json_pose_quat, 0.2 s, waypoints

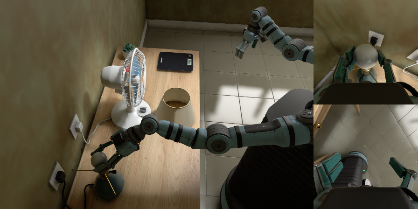R 553 -212 158, 0 0 -100, 0 -100 0, 120. L 455 783 228, 22 86 -47, 97 -25 0, 58. Camera -1 880 1047, 50 -40 -77, -63 -78 0
{"right": {"position": [0.553, -0.212, 0.158], "rotation": [0.000, -1.000, 0.000, 0.001], "gripper": 0.120}, "left": {"position": [0.455, 0.783, 0.228], "rotation": [0.316, -0.676, -0.526, -0.408], "gripper": 0.058}}

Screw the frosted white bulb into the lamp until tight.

{"right": {"position": [0.552, -0.211, 0.159], "rotation": [0.000, -1.000, 0.000, 0.000]}, "left": {"position": [0.454, 0.782, 0.225], "rotation": [0.246, -0.753, -0.467, -0.394], "gripper": 0.055}}
